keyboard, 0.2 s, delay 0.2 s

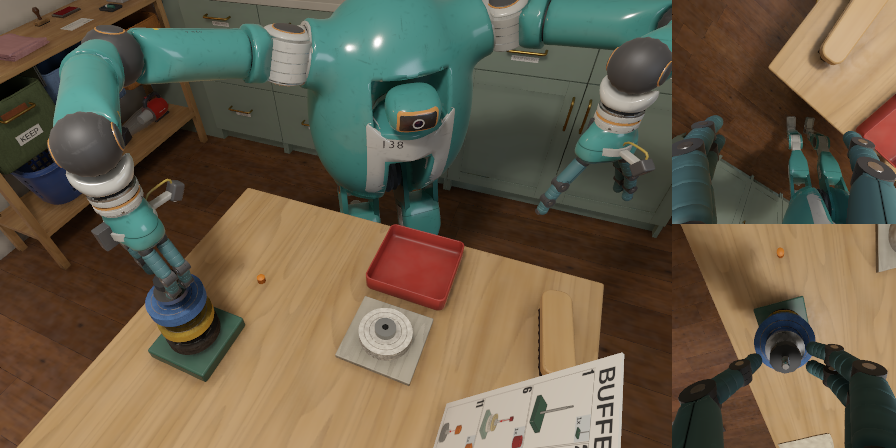R -297 504 416, 1 100 0, 80 -1 -60, 48, tips 0 -33 145, 12 32 146, -12 32 147. L 380 540 569, 0 100 0, -98 0 -22, 126, tips 0 75 145, 12 -74 147, -12 -74 147. Base. Camera 690, -6 71 71, 100 8 0

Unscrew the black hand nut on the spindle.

R> q1 x10 thumb 0 9 0 index 0 -9 0 middle 0 -8 0
